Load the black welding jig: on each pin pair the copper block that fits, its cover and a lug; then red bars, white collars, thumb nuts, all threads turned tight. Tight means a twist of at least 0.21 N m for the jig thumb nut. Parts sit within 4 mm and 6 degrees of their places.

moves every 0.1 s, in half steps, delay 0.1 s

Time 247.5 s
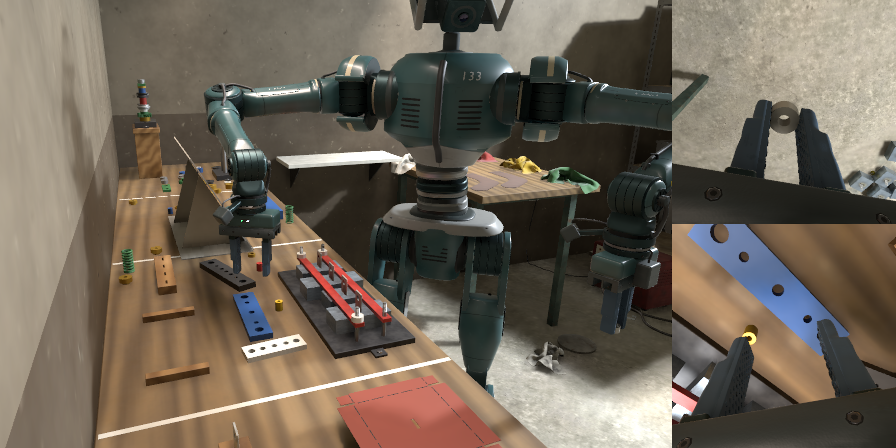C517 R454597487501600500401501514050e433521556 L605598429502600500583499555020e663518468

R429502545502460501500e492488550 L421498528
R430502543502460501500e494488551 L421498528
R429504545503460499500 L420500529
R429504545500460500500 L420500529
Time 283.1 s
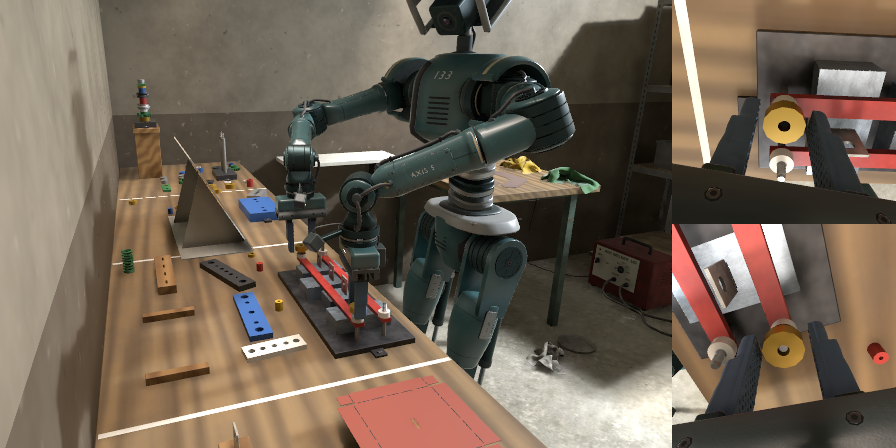C517 R479602531502600500412501453037e481533605 L509604452500600500463500593037e577517446

R500500500500388500500 L500500500500384500500e500498500
R501500498498388499500 L500502500500384500500
R500500500498388499500 L500500500500386500500
R500500500499388502500 L500500500500386500500e500498500
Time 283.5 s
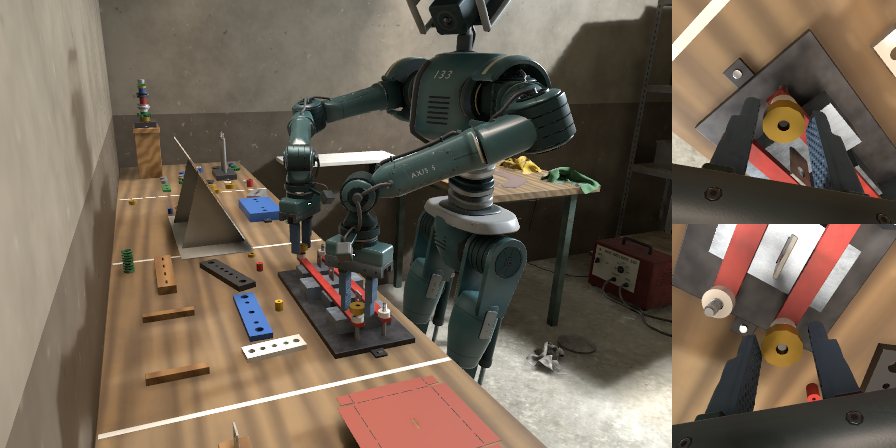C517 R479602531502600500463501407037e481532605 L509604452500600500411500545037e577517446

R500500500499388502500 L500500500500384500500
R500500500500388500500 L500500500500384500500
R500500500500388500500 L500500500501384498500e500500500
R498498499500388500500 L500500500500384500500
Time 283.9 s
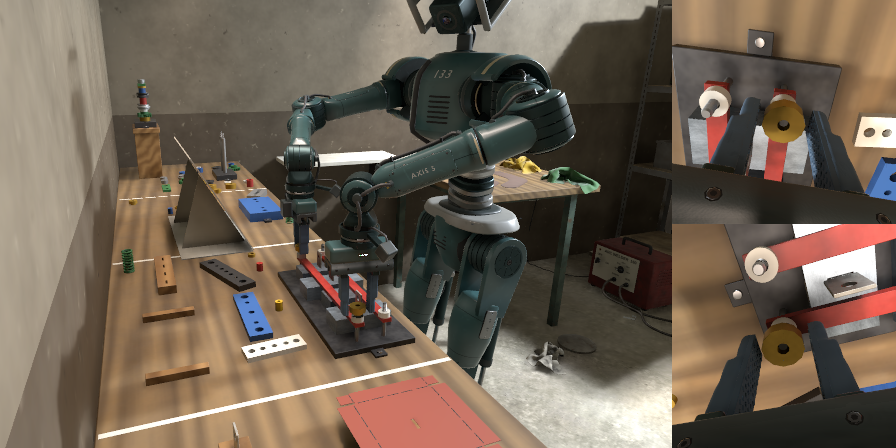C517 R479602532501600500541499409037e481530604 L509604452500600500406500465037e577518446

R500500500500388500500 L500500500500386500500
R500500500498396499500 L500500500500392500500e503498499
R500500500498432499500 L500500500500430500500
R499500502500472500500 L499500502500472500500
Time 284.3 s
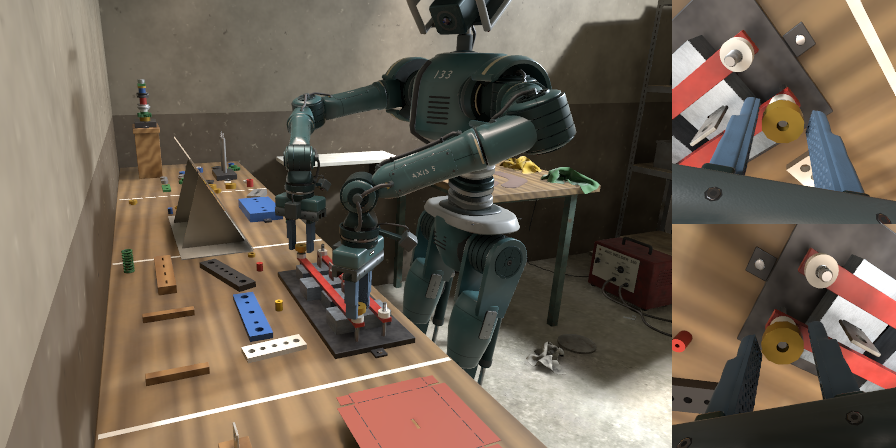C517 R479602531502600499593498464037e480529604 L509604452500600500461500408037e577517446

L500500500
hold
hold
hold
R500500500500508500463 L500500500500508500463
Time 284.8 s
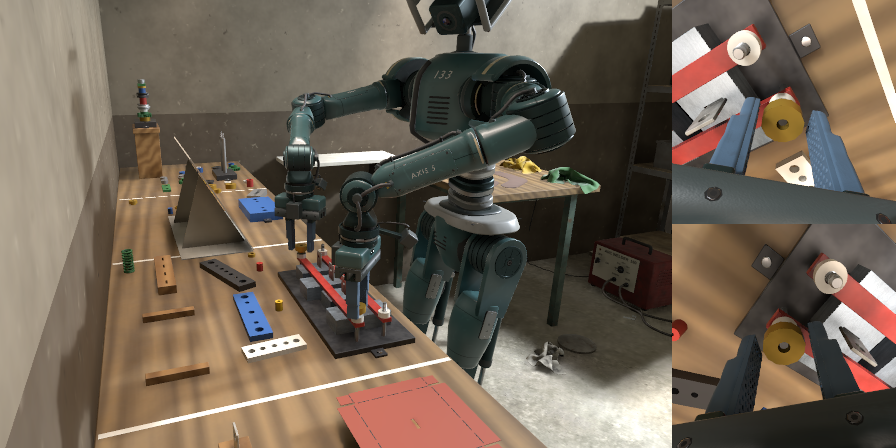C517 R479602532502600500594498467037e480529604 L509604452500600500463500407037e577517446

R500500500500522500500 L500500500500522500500
R500500500500558500500 L500500500500558500500
R500500500500590500500 L501500498500592500500
R500500500501608498500 L501500498499610502500e503496499
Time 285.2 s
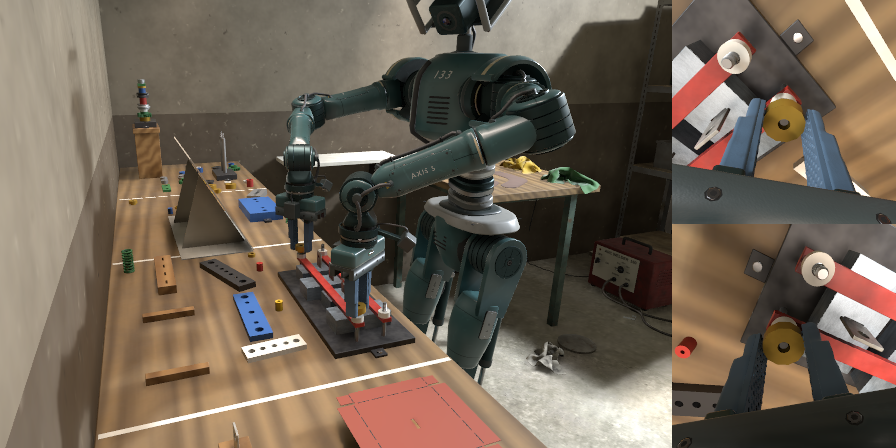C517 R479602532502600499575498434028e480529604 L509604452501600500431501428029e577518446

R500500500501612498500 L501500498499616502500
R500500500502612501500 L499500497500616500500
R501500498502612501500 L499500497500616500500e500498500
R501502498500612500500 L499500497499614502500
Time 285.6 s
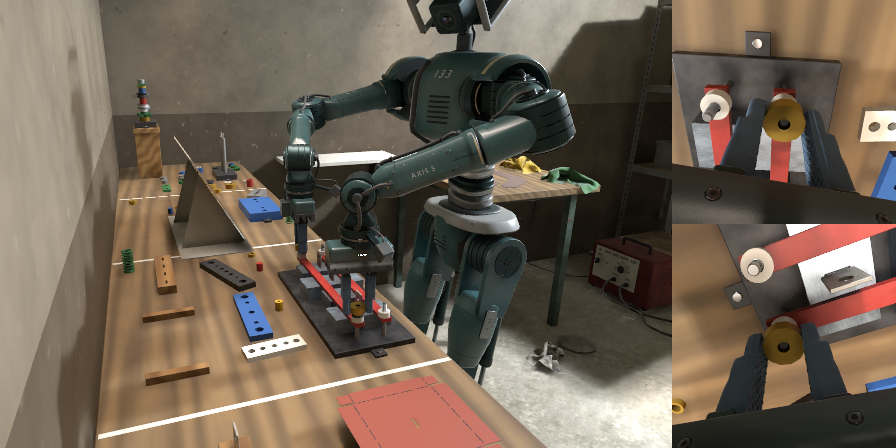C517 R479602532502600500505500400027e481530605 L509604452500600500400500502029e577518446

R501502498501612498500 L498500499500616500500
R501502498501612498500 L498500499500616500500e500500500
R501502498501614498500 L498500499501616503500
R501502498501614498500 L498500499502616501500e503494499
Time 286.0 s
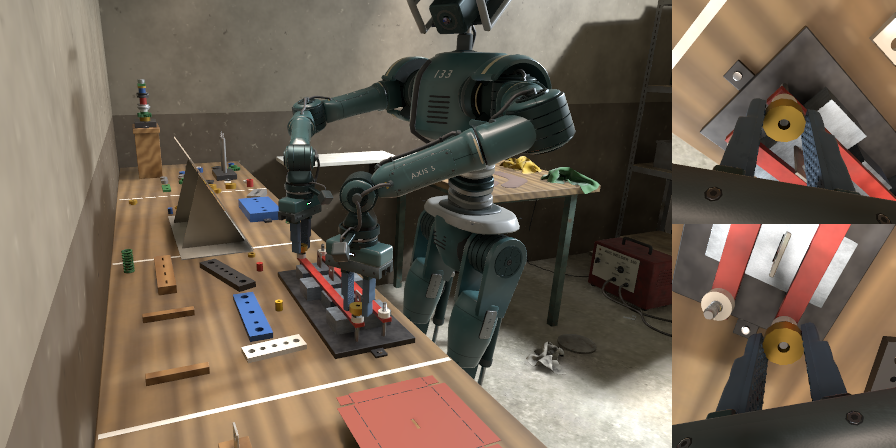C517 R479602532501600499432501427027e481532605 L509604452501600500434501575029e577518446

R499502497501612498500 L498500499502616501500
R499502497501612498500 L498500499500614500500
R499502497501612498500 L498500499501616503500e498496499
R499502497501612498500 L498500499501616503500
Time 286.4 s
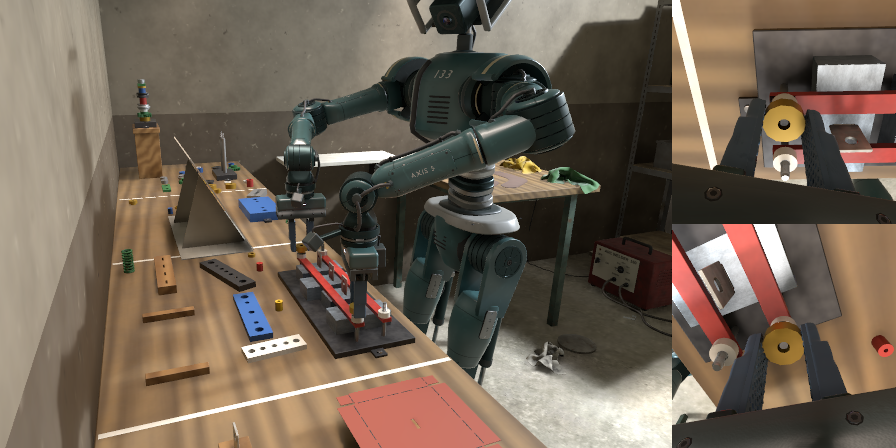C517 R479602532501600500400501498027e481534605 L509604452500600500510500600029e577517446

R499502497501612498500 L498500499500616500500
R499502497501612498500 L498500499500616500500
R499502497500614500500 L498500499500616500500e497498501
R499502497500614500500 L498500499502614501500
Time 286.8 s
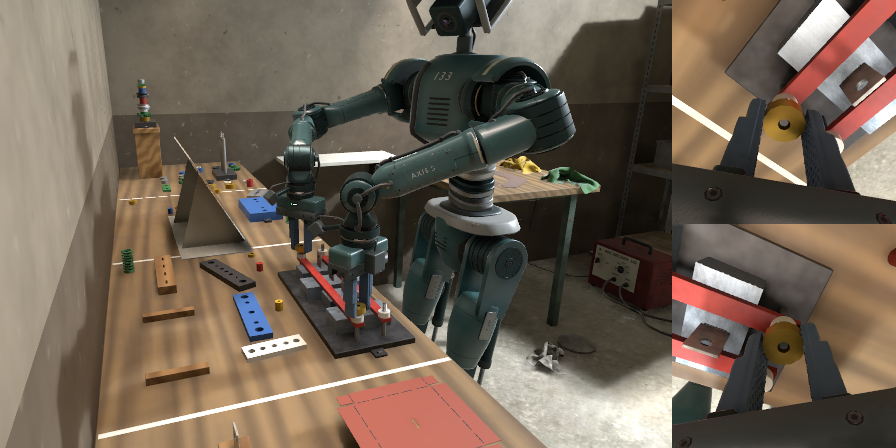C517 R480602532502600500422501563027e481536606 L509604452500600500573500568029e577517446

R499502497501612498500 L498500499502616501500
R498502499503612499500 L500500500500616500500
R498502499503612499500 L500500500499616502500e503496499
R498502499502612501500 L500500500500614500500
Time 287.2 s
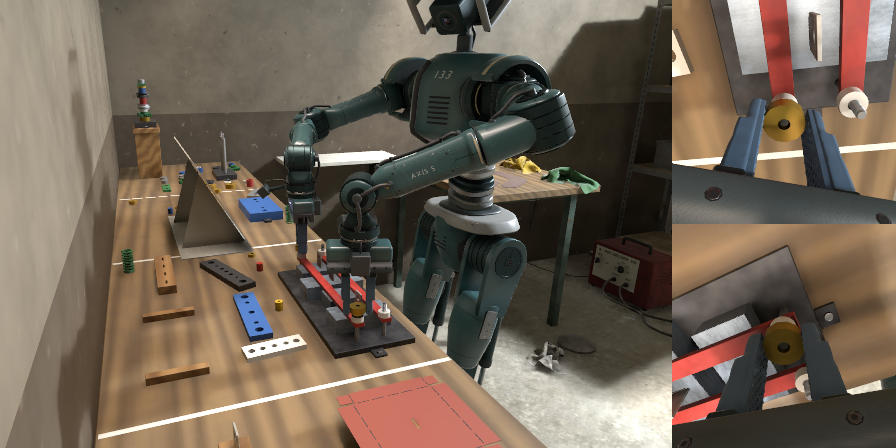C517 R480602532502600500502500600027e482539606 L509604452500600500598500482029e577517446

R498502499502612501500 L500502500500616500500
R498502499503614499500 L500502500502616501500e503498499
R498502499503614499500 L500502500500616500500
R497502501503612499500 L500502500500616500500
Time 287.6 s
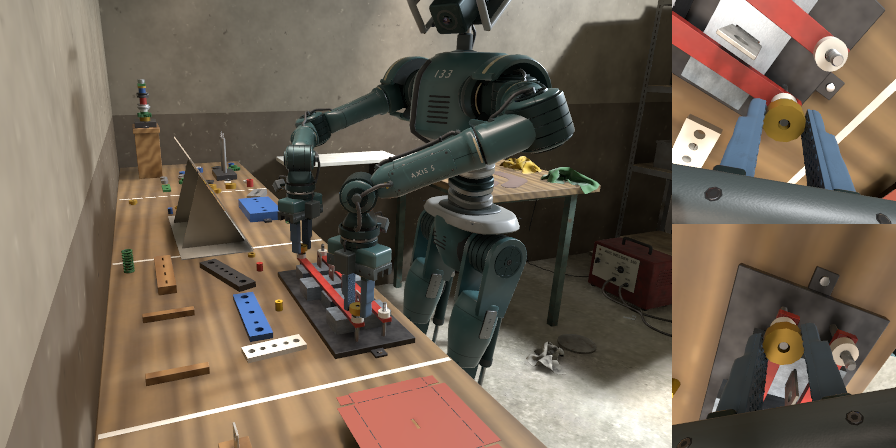C517 R480602531502600499566499575027e483541606 L509604452501600500562500422029e576517446

R499502502503604499500 L500502500502608501500
R499502502503568499500 L500502500502570501500
R499502502501528498500 Le503494499
L500500500500504500500
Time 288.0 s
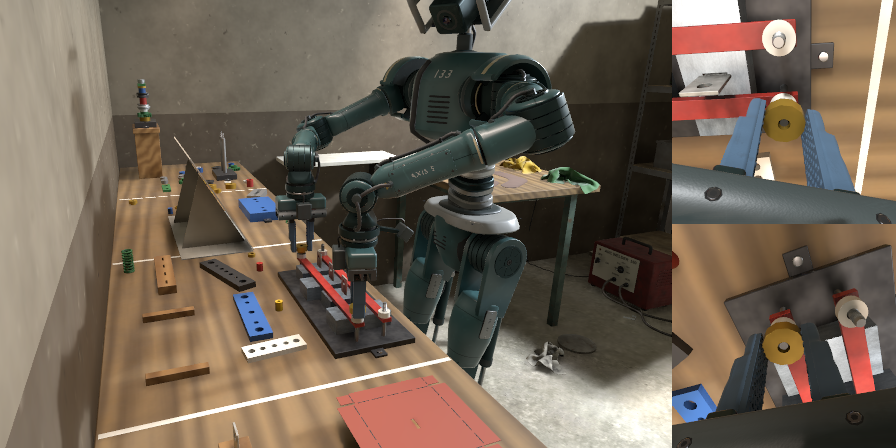C517 R479602531501600499597499525027e484544606 L509604452501600500505500400029e577518446

hold
hold
R499502502501492498510 L501500498500492500510
R499502502501478498500 L501500498500478500508
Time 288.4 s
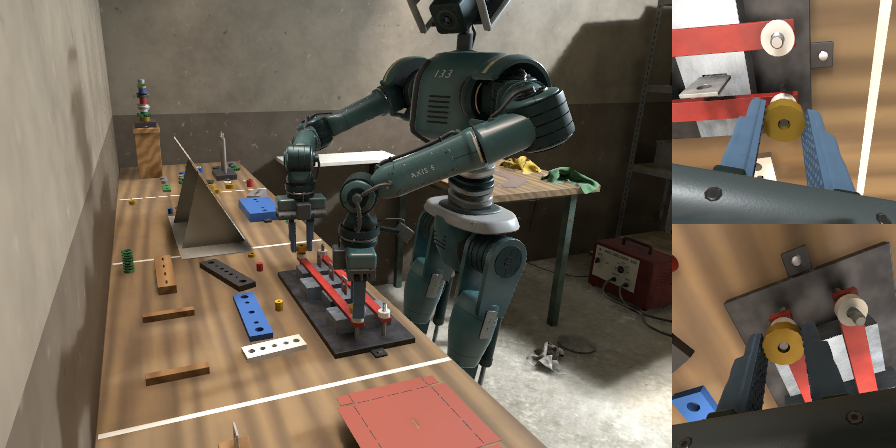C517 R479602532501600500597499525032e484544606 L509604452500600500507500400035e576517446

R500500500500442500500 L500500500500442500500
R501500498500410500500 L499500502500408500500
R501498498500392500500 L500500500500390500500e496496500
R501500498498388499500 L500500500500386500500
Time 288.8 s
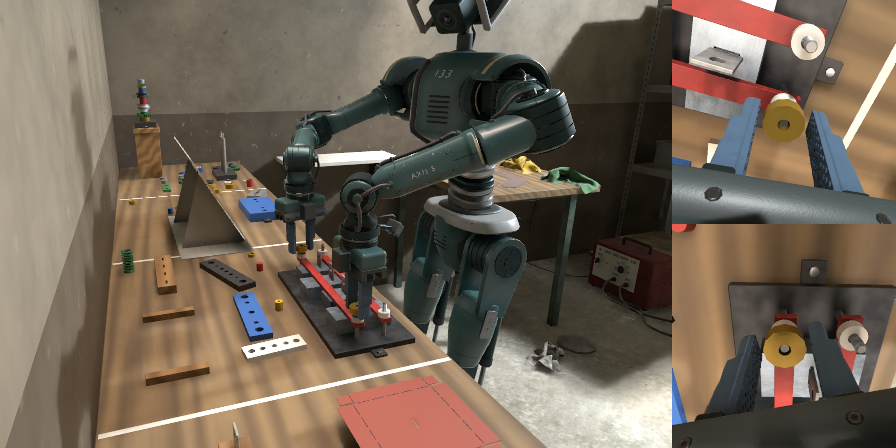C517 R479602532501600500569499573037e484542606 L509604452500600500559500419037e577517446

R500500500498388499500 L498500499500384500500
R500498500498388499500 L500500500501384498500
R501500498500388500500 L500500500501384498500
R498500499499388502500 L500500500500386500500e500496500
